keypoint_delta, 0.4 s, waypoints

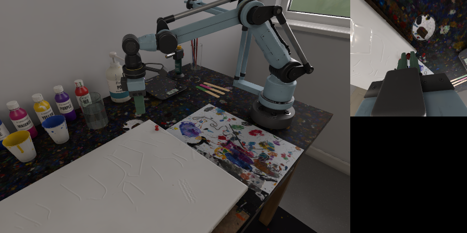R -127 395 585, 0 100 -1, -16 1 99, 11. Camera 517, -2 59 80, 100 3 0

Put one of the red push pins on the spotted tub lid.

R473558553495501505500501496
